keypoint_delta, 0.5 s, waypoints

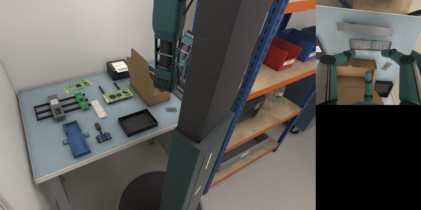R 158 613 1004, -1 100 -1, 11 -1 -99, 73, tips 0 -45 153, 39 23 152, -39 23 152. Base. Camera 1555, 5 64 77, 100 -7 0

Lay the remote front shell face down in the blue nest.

R517575500507499506497500496i500501500m500501500 B500500500
